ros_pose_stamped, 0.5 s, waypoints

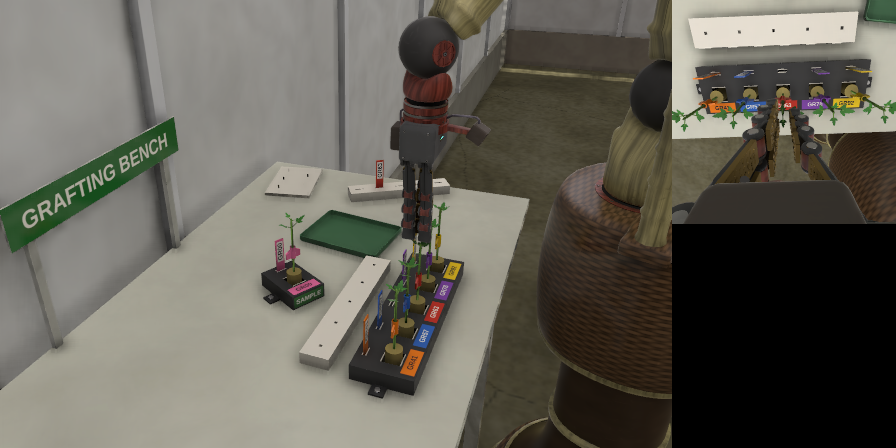R 255 449 185, 0 0 -100, 30 -95 0, 13. Base. Camera -208 1210 669, 56 -68 -48, -77 -63 -1
pose: {position: {x: 0.2546, y: 0.4489, z: 0.1847}, orientation: {x: -0.988, y: -0.153, z: 0.001, w: 0.002}}
gripper: {position: 0.0125}
base: {forward: 0.0000, left: 0.0000, turn_left: 0.000}

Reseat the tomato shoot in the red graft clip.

pose: {position: {x: 0.2556, y: 0.4511, z: 0.1657}, orientation: {x: -0.989, y: -0.149, z: 0.010, w: 0.006}}
